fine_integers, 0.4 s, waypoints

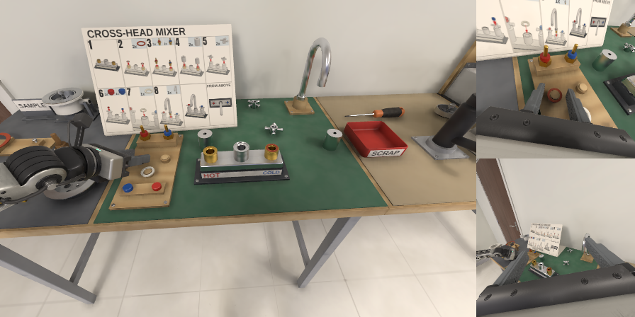R 335 -317 389, 79 62 -7, 62 -78 11, 110. L 519 255 31, 75 -35 -56, -42 -91 0, 42. Base. Head -1 44. Camera 122 -1 399, 72 -1 -69, -2 -100 0
33477,-31700,38909,-19063,-7823,-18491,11000,51857,25547,3111,25514,-5665,13454,4215,0,0,0,-179,7668

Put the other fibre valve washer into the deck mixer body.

33478,-31700,38909,-19061,-7823,-18491,11000,51811,25548,3460,25513,-5663,13455,2345,0,-1,0,-183,7666
